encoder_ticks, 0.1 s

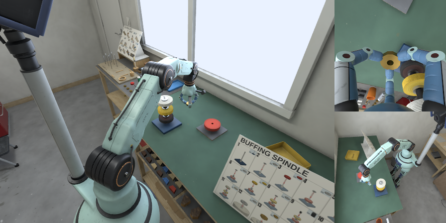R joints -12 53 57 -1 66 -148, 642 141 138, -1 0 -100, -94 33 1, 30, tips 0 -24 132, 21 11 131, -20 10 132. Torso joints 318. Base. Camera -147 -400 824, 58 54 -61, 64 -76 -6
1909,2651,2698,2040,2799,364,30,0,-24,132,21,11,131,-20,10,132,318,0,0,2048

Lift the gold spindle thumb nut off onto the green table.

1918,2703,2689,2037,2751,409,16,0,-13,126,6,3,122,-7,4,123,318,0,0,2048
